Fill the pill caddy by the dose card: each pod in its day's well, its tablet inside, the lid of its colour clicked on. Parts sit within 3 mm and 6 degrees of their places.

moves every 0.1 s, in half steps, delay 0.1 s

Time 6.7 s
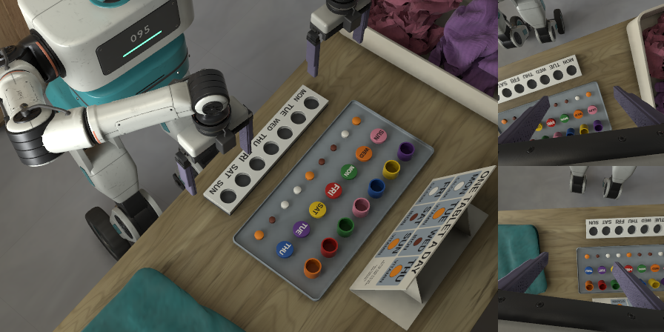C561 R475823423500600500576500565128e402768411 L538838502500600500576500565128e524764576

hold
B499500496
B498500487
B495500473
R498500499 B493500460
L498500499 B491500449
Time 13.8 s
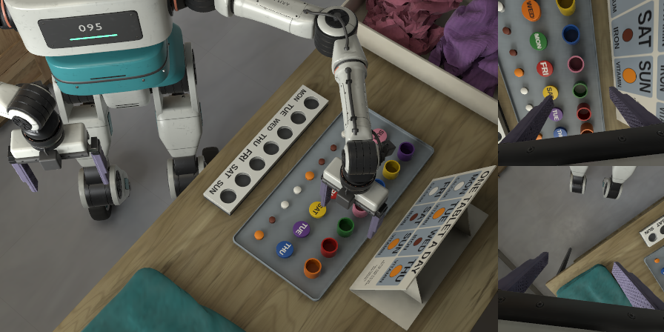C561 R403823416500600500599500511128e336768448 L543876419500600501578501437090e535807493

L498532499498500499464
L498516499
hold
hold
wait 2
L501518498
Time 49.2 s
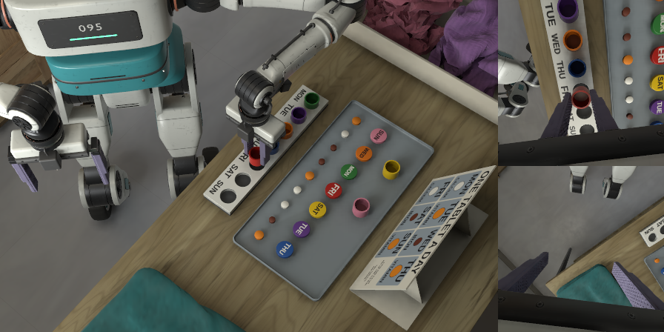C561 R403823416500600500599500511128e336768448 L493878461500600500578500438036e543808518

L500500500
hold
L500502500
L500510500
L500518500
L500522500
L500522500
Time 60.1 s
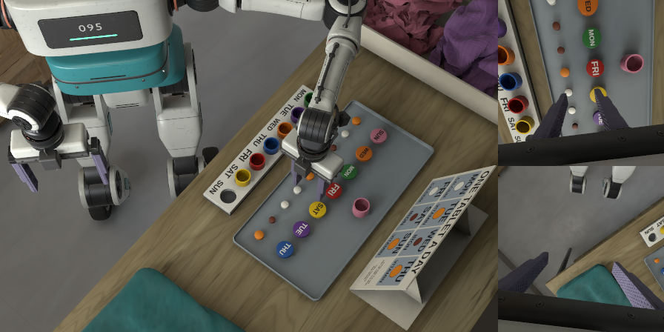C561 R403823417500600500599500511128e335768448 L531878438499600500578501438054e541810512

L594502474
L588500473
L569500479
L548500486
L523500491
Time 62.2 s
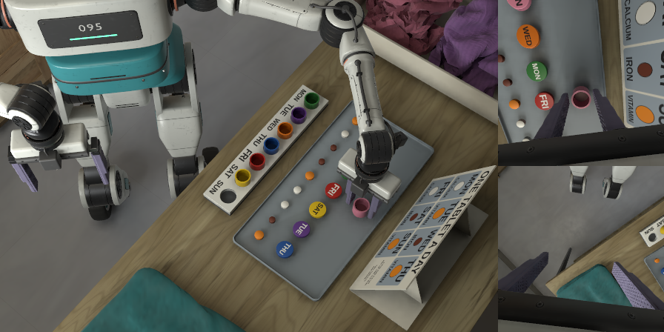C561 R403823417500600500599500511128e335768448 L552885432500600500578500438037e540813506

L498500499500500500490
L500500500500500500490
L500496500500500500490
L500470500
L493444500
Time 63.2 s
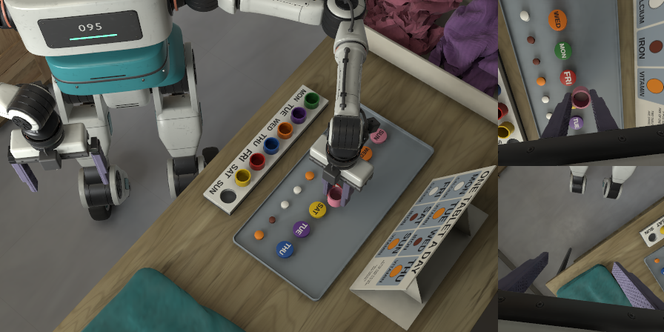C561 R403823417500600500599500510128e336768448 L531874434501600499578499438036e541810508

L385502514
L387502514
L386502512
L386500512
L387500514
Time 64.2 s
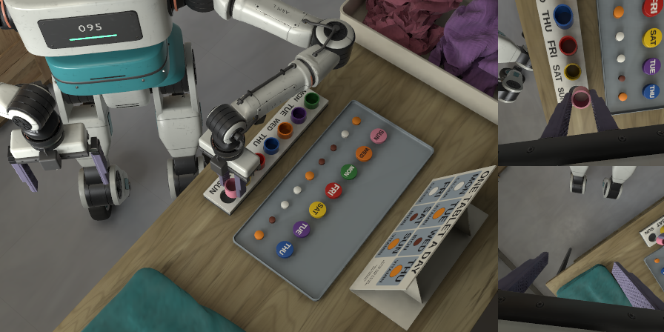C561 R403823417500600500599500511128e336768448 L477876440500600500578500438036e533813490

L494518501
L500512500
L500504500
hold
L500500500
L500502500
L500510500
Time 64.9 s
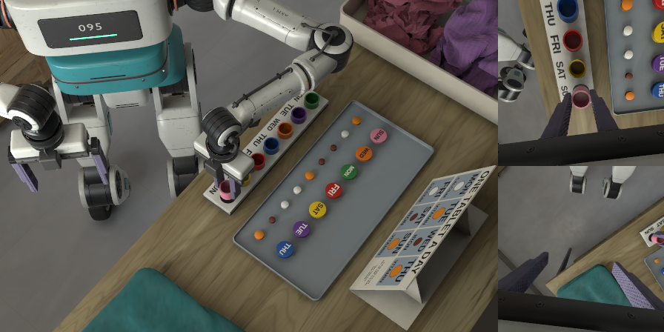C561 R403823417500600500599500511128e335768448 L477878440500600500578500438036e533814490

L500518500
L500520500
L500520500
L500522500
L500520500
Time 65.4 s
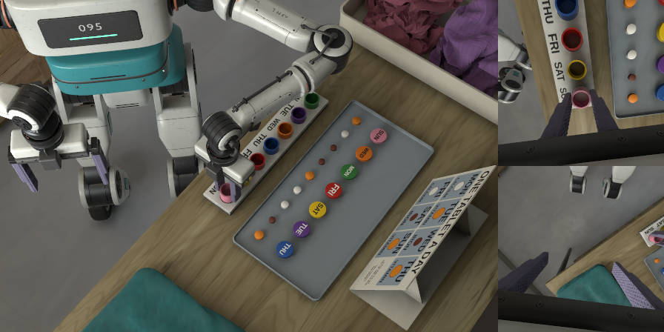C561 R403823416500600500599500511128e335768448 L477883440500600500578500438036e533816490

L500512500
hold
hold
L500502500500500500513
hold
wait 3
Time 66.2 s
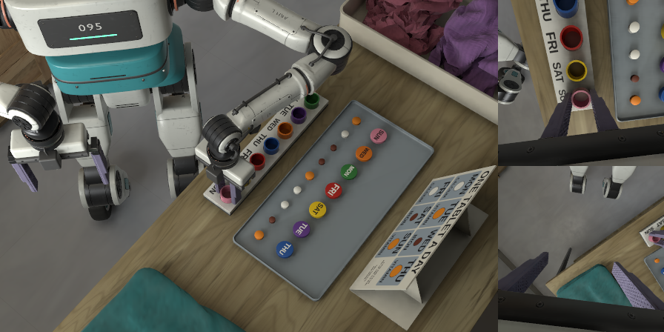C561 R403823417500600500599500511128e335768448 L477885440500600500578500438042e533817490

hold
hold
hold
L500480500
L506460499
L535460495500494500500
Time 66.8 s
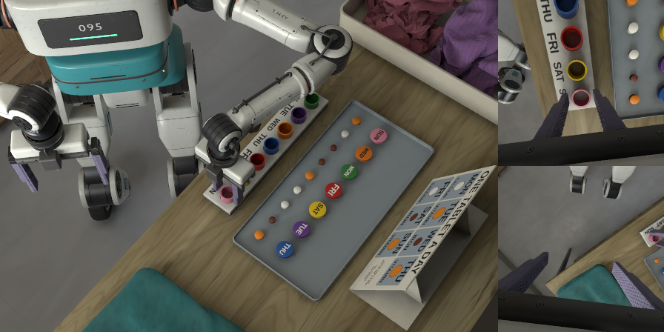C561 R403823416500600500599500511128e335768448 L478879440500600500579500438049e533815490

L567476490500488500500
L588496487500486500500
L591512486500486500500
L588520487501486498500
L583520488501488498500
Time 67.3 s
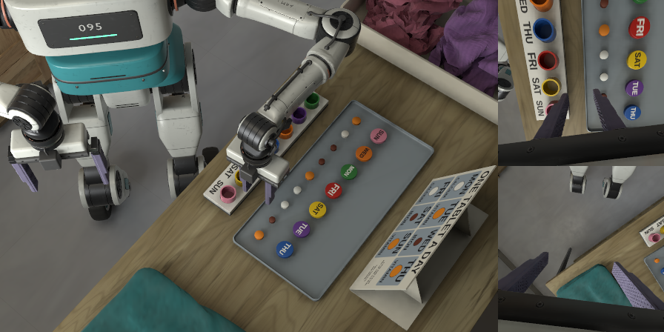C561 R403823417500600500599500511128e335768448 L501880436500600500586500449049e538814501

L564516490500492500500
L543510493
L521506497
L507502500
hold
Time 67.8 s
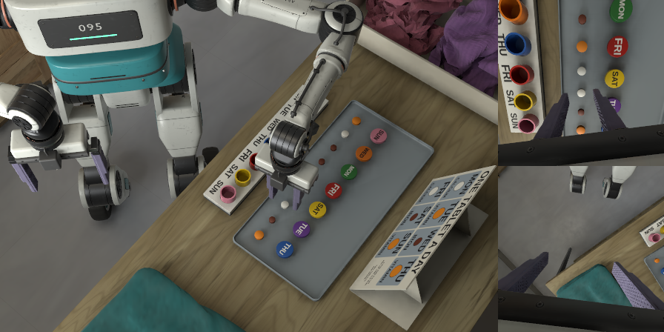C561 R403823416500600500599500511128e335768448 L509882435499600500587501451049e539814504

hold
L498516499501500498486
L498530499e499502497
L498530499500500500500
L501518498
L500510500
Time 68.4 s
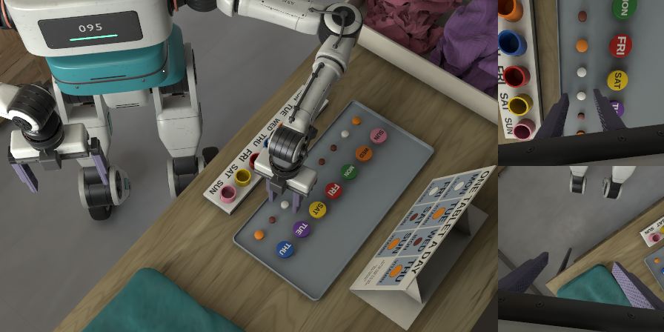C561 R403823416500600500599500511128e336768448 L509888435500600500587500451035e539814503

hold
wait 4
L500500500500500500483
hold
hold
hold
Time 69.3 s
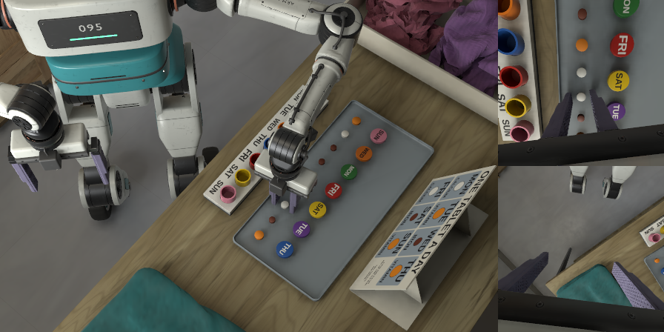C561 R403823417500600500599500511128e336768448 L509888435500600500587500451029e539815503

hold
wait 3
L500500500500500500495
hold
hold
hold
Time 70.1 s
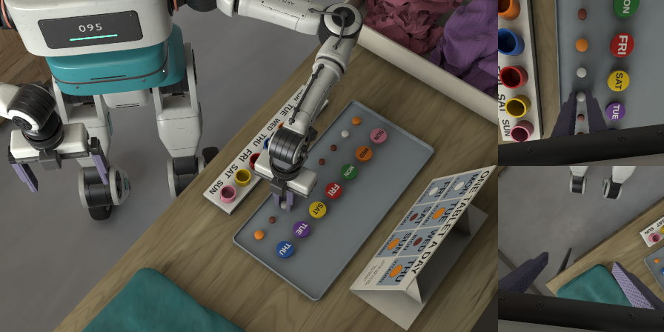C561 R403823416500600500599500511128e336768448 L509888435500600500587500451018e539815503

hold
L500500500500500500505
L503490509
L507470529
L515460556
L522466585
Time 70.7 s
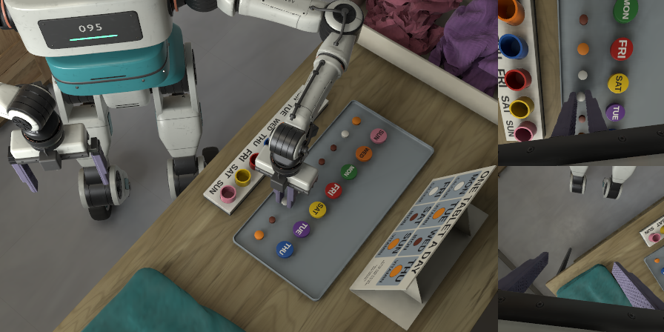C561 R403823416500600500599500511128e336768448 L511883441500600500587500451017e541812510

L527474603
L529478608
L527482610
L527488610
L527494610e476470621
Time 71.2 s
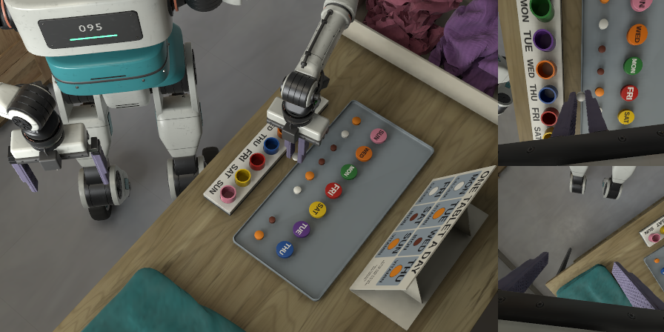C561 R403823416500600500599500511128e336768448 L518878470500600499587500451017e542804542

L527498610e464472622
L527500607e453474617
L527500603
L523502588
L518506567
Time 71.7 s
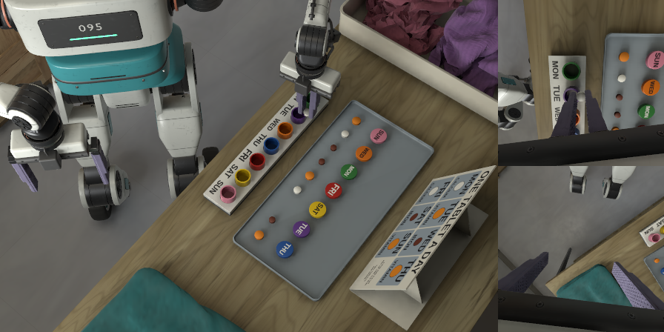C561 R403823417500600500599500511128e336768448 L525877498500600500587500451017e528796572

L511512541
L506516516
L502516504
hold
hold
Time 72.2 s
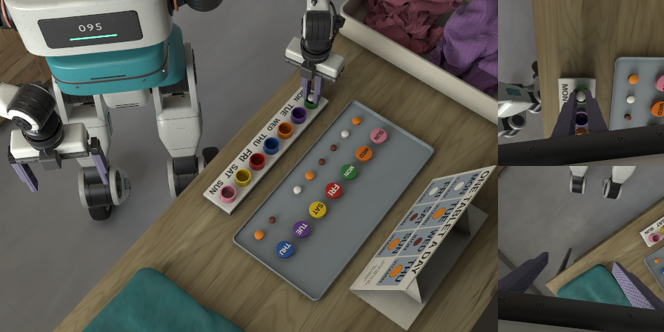C561 R403823416500600500599500511128e336768448 L527881504500600500587500451017e525794576

hold
L498500499498500499521
hold
L500500500500500500500
hold
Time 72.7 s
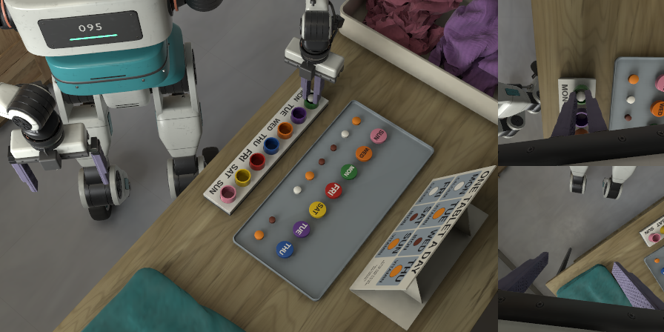C561 R403823417500600500599500511128e336768448 L527881504500600500587500451023e525794576

hold
hold
hold
hold
hold
L517490492
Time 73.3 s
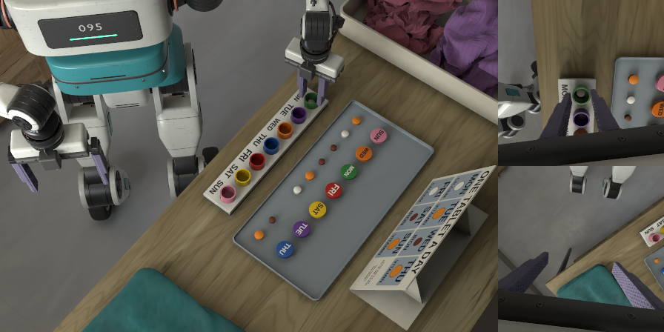C561 R403823416500600500599500511128e336768448 L527881503500600500587500451038e525794576

L537482484
L561488474e520514477
L579502464
L586514461
L581518465
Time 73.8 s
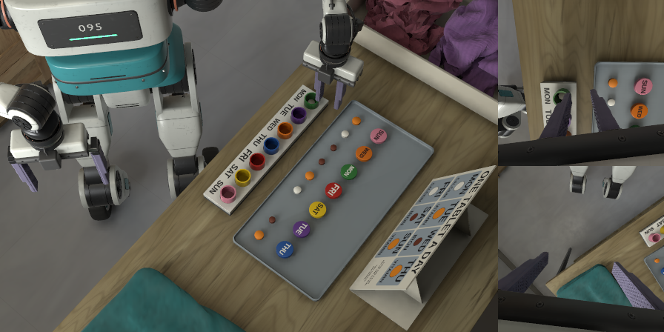C561 R403823417500600500599500511128e335768448 L541879497500600500587500451038e531797568

L562516472
L544514481
L523508491
hold
hold
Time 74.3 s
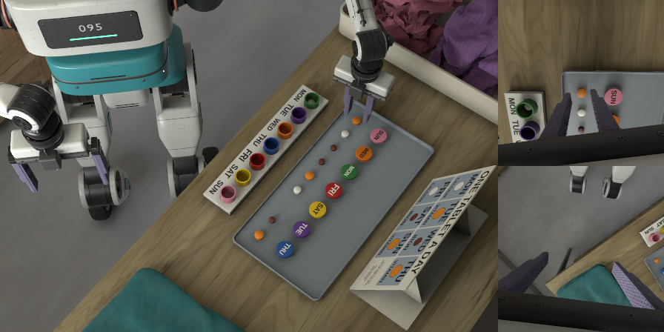C561 R403823416500600500599500511128e335768448 L554882491500600500587500451038e535798562

hold
L500516500
L500530500
L501530498
L500520500
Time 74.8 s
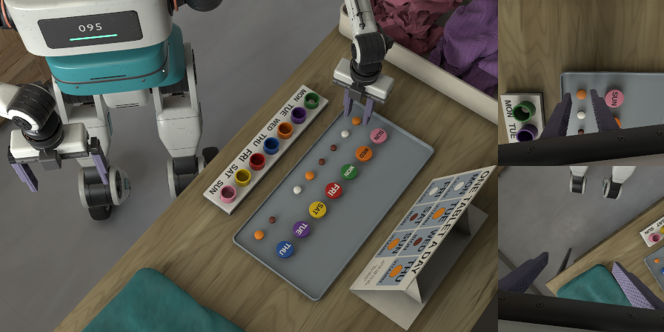C561 R403823416500600500599500511128e336768448 L554887491500600500587500451038e535798561

L500510500
hold
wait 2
L500500500500500500483
hold
hold
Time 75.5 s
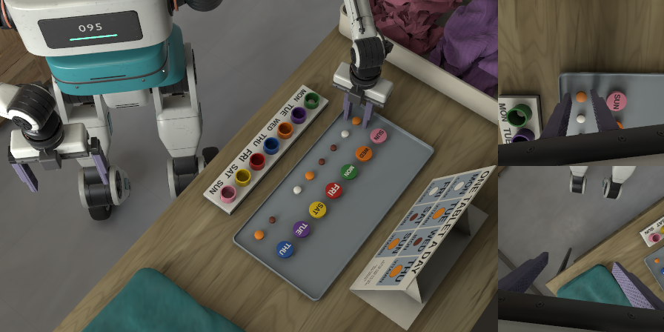C561 R403823416500600500599500511128e336768448 L554888491500600500587500451038e535798561

hold
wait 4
L500500500500500500495
hold
hold
hold
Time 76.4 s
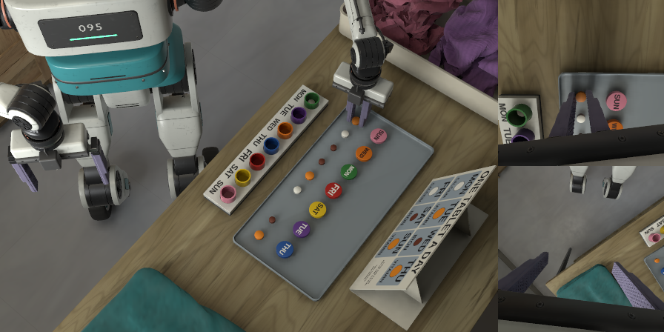C561 R403823417500600500599500511128e336768448 L554888491500600500587500451020e535798561

L500500500500500500505
hold
L496488499
L486470500e495506511
L463460502
L433458503
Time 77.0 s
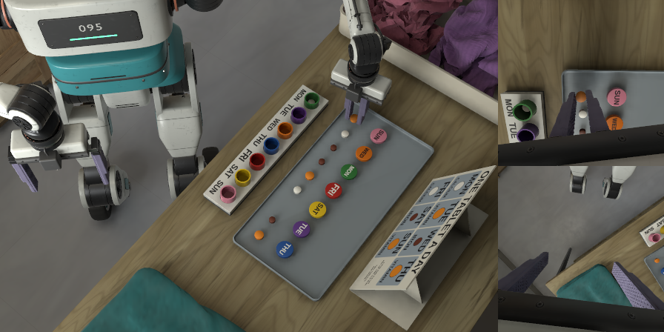C561 R403823417500600500599500511128e336768448 L548882492501600500587499451020e534799563

L410466505
L401476504
L404486503
L414496503e501504498
L431502502e504508498
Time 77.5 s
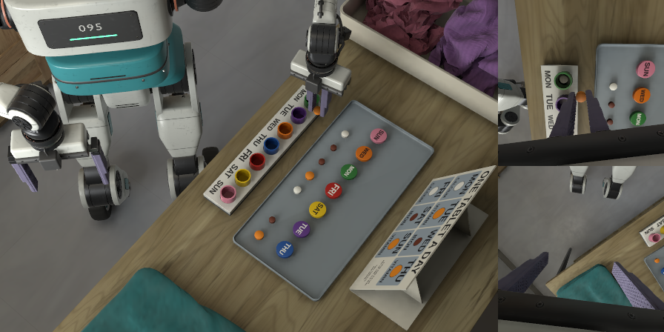C561 R403823416500600500599500510128e336768448 L523877492501600500587499451020e532797566

L453506502
L473512501
L488518499
L498514499
L500508500
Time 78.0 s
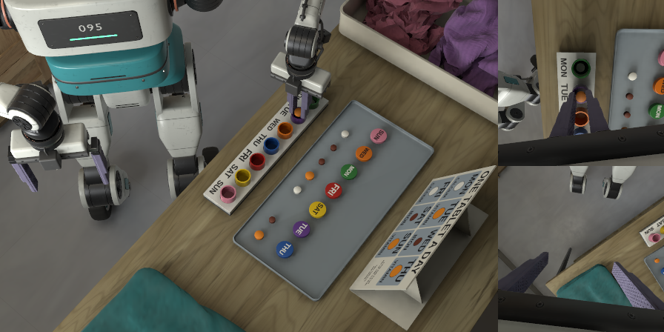C561 R403823416500600500599500511128e336768448 L518880493500600500587500451020e533798565

hold
hold
hold
L500500500500500500513
hold
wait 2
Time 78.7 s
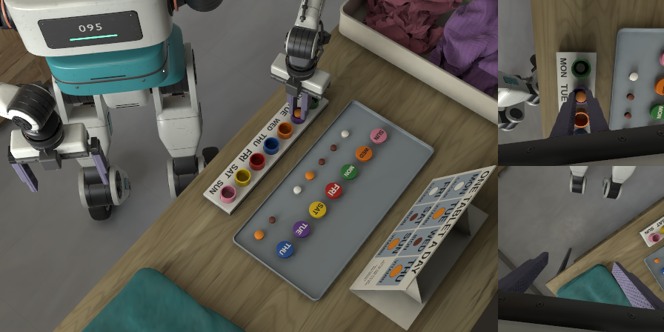C561 R403823416500600500599500511128e336768448 L518881493500600500587500451033e533798565

hold
hold
hold
hold
L513488487
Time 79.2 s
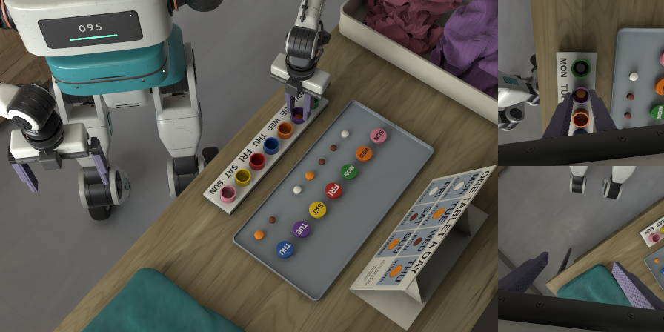C561 R403823417500600500599500511128e336768448 L519880492500600500587500451033e533798565

L528482473
L545490455
L561502442
L566512438
L562518440
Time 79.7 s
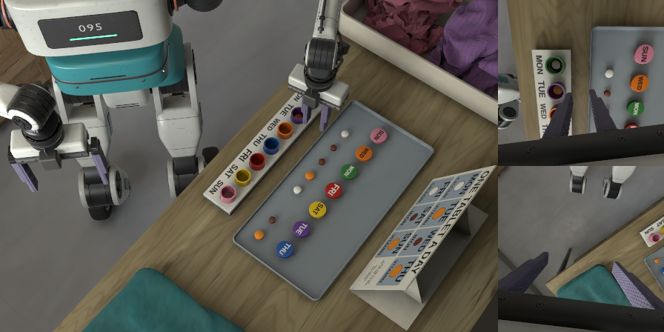C561 R403823416500600500599500511128e336768448 L533880479499600501587501451033e538800554

L547518452
L532512466
L517506485
L505502496
hold
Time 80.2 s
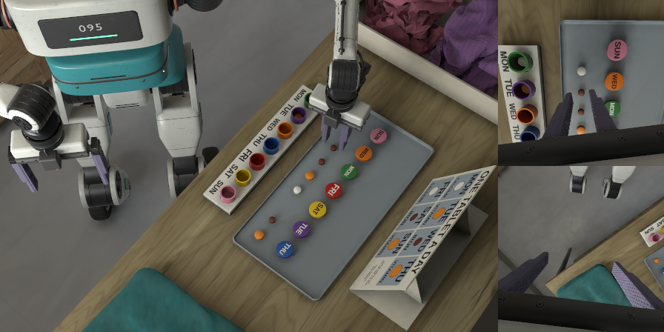C561 R403823416500600500599500511128e335768448 L539882473500600500587500451033e541802547

L500500500
L500502500
L500516500
L500530500
L501530498
L500522500
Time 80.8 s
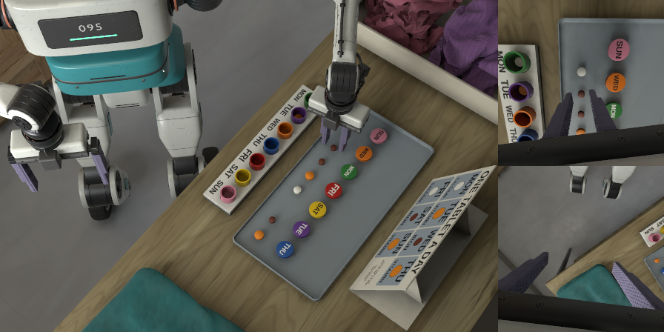C561 R403823416500600500599500511128e336768448 L539887473500600500587500451033e541802546

L500510500
hold
hold
L500500500500500500482
hold
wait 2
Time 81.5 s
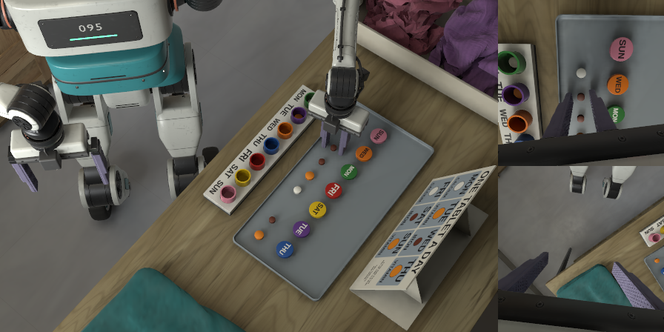C561 R403823417500600500599500511128e336768448 L539889473500600500587500451030e541802545

hold
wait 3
L500500500500500500495
hold
hold
hold
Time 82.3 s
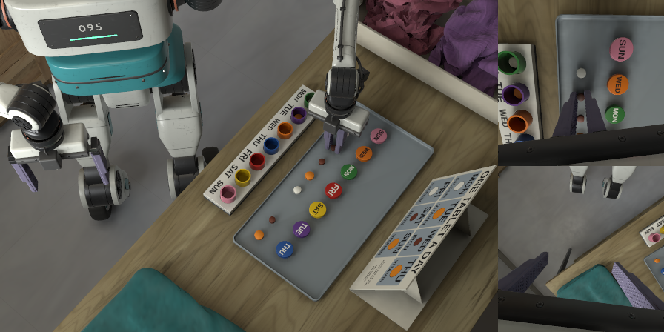C561 R403823416500600500599500511128e336768448 L539888473500600500587500451014e541802545

hold
L500500500500500500505
L493488503
L479464505
L457450514
L424454526e494502527
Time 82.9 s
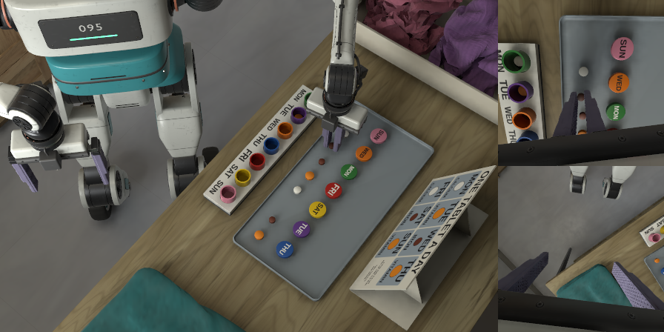C561 R403823416500600500599500511128e336768448 L534882474500600500587500451014e540801548

L407466531
L404482532
L418498529
L441506520
L466512511
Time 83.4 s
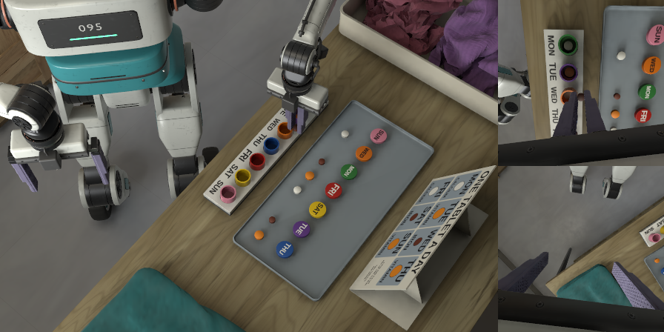C561 R403823417500600500599500511128e336768448 L512878482501600500587499451014e539801551

L487516506
L497514501
L500508500
hold
hold
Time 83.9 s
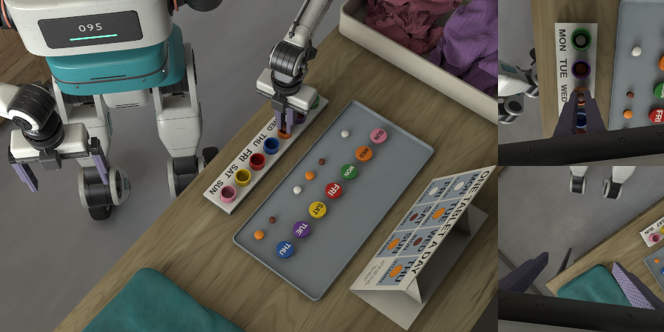C561 R403823417500600500599500511128e336768448 L510881482500600500587500451014e540801550

hold
L500500500500500500524
hold
hold
hold
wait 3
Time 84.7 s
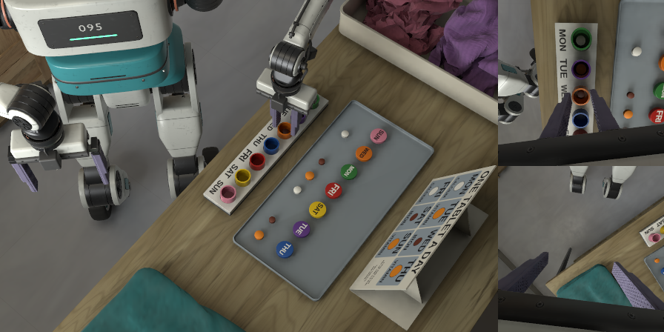C561 R403823416500600500599500511128e336768448 L510881482500600500587500451038e540801550

hold
hold
L508490481
L520482460
L531490436
L539502417
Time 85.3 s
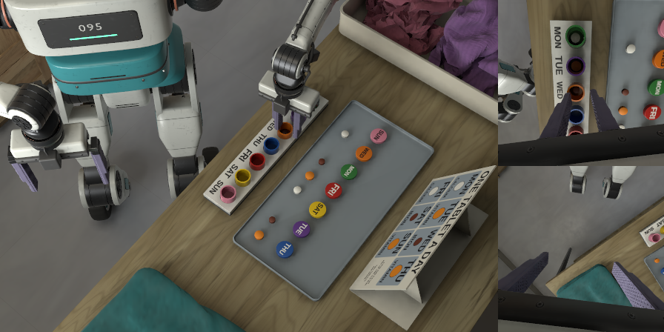C561 R403823417500600500599500511128e336768448 L514878474500600500587500451038e541803544

L543512411
L541518414
L533518433
L523514455
L513506477
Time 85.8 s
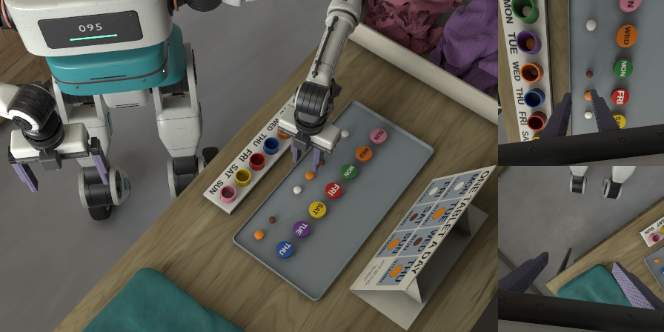C561 R403823416500600500599500511128e335768448 L523882455499600501587501451038e543808527

hold
hold
hold
L500516500
L498530499
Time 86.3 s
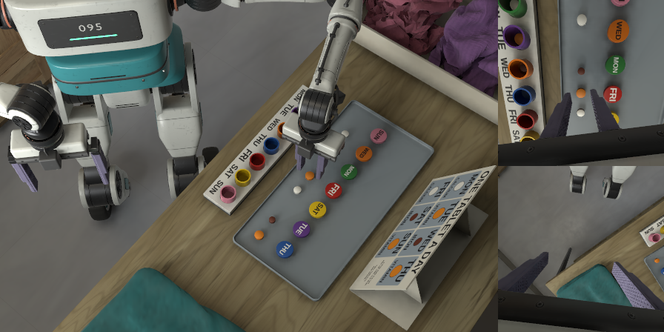C561 R403823417500600500599500511128e336768448 L524884454500600500587500451038e543808526

L498530499
L500522500
L500512500
hold
L500500500
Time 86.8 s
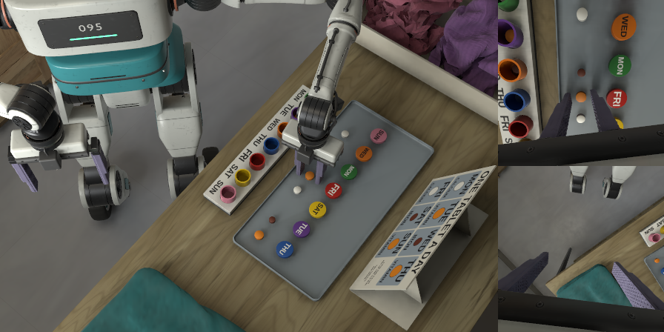C561 R403823417500600500599500511128e336768448 L524889454500600500587500451038e543809525

hold
L500500500500500500483
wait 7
L500500500500500500495
hold
hold
hold
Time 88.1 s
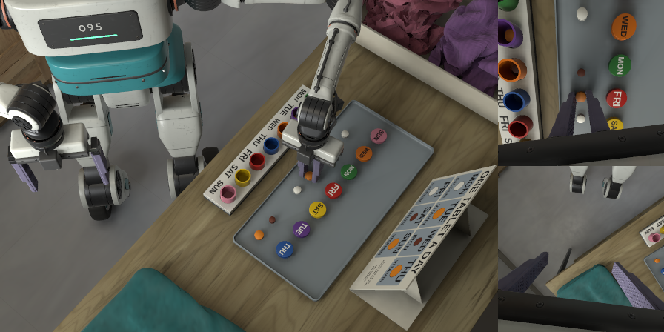C561 R403823416500600500599500511128e336768448 L524889454500600500587500451021e543809525

hold
L500500500500500500504
L495488504
L485466512
L467452528
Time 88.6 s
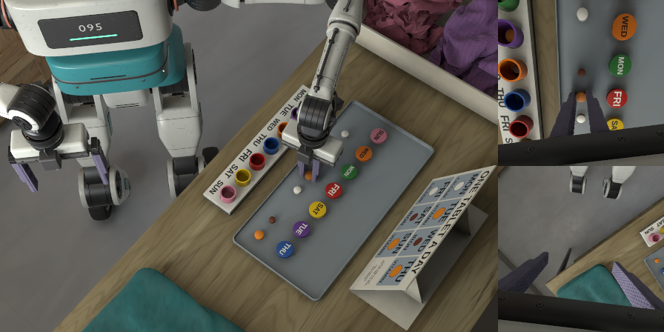C561 R403823416500600500599500511128e336768448 L522885455500600500587500451020e543808527

L441452549
L427464559
L425482561
L437496551
L457506536
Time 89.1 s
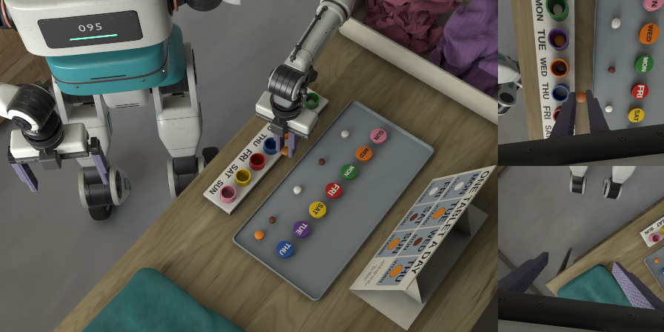C561 R403823417500600500599500511128e336768448 L506877468501600499587499451020e543806534

L475512519
L490518508
L496516502
hold
hold
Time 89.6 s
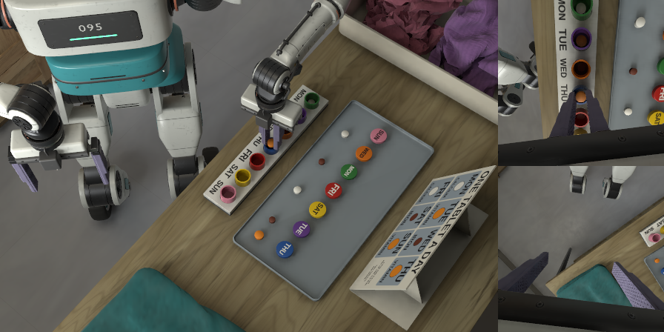C561 R403823417500600500599500511128e336768448 L502881472500600500587500451020e543806534

hold
L500500500500500500515
hold
hold
hold
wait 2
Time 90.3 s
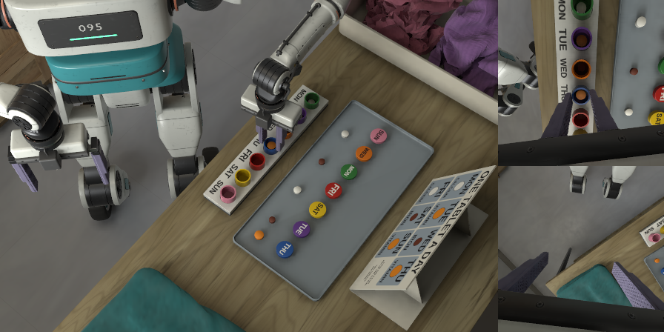C561 R403823416500600500599500511128e336768448 L502881472500600500587500451035e543806534

hold
hold
hold
L509490482
L520482463
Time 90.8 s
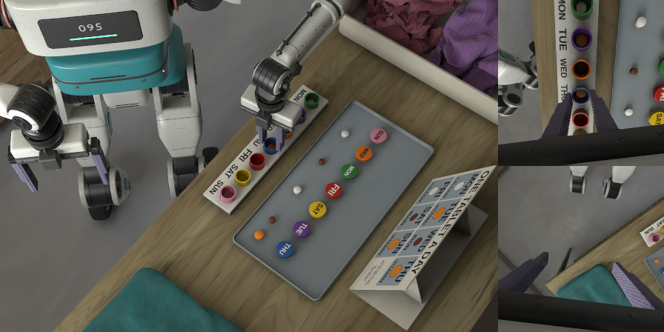C561 R403823417500600500599500511128e336768448 L502880470500600500587500451035e543806533

L534490439
L543502421
L547512416498500499500
L543518418e496510445
L533518436
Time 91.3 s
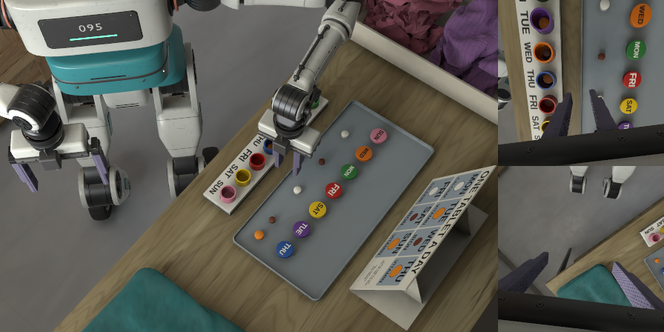C561 R403823417500600500599500511128e335768448 L514881449500600500587500451035e543810519

L525512456
L513508480
L504502493
hold
L500500500
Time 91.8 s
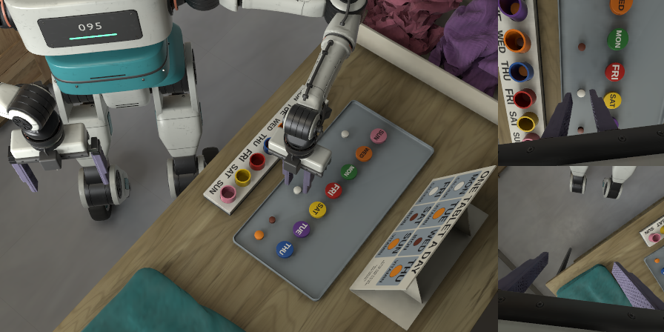C561 R403823417500600500599500511128e335768448 L516882445500600500587500451035e542811515

L500504500
L500516500
L499528497
L499530497
L500522500
